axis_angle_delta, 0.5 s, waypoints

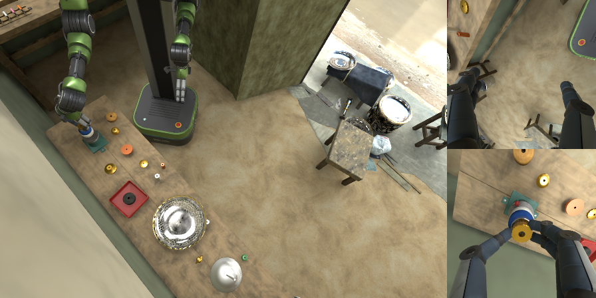R 615 -153 178, 1 2 -100, 9 100 2, 24, tips 0 -22 144, 12 19 145, -12 19 145. L 329 246 158, 43 4 -90, -90 -9 -43, 126, tips 0 75 145, 12 -74 147, -12 -74 147. Base. Camera 1080 472 1226, -41 2 -91, -14 99 9

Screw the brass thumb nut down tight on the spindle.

right position: 0.0 0.0 0.1; rotation: -0.04 0.02 -1.00 25.3; gripper: 0.9; thumb: 0.0 2.7 -1.2; index: 0.0 -1.9 -0.8; middle: 0.0 -1.9 -0.7
left position: 0.0 0.0 0.0
base: 0.0 0.0 0.0
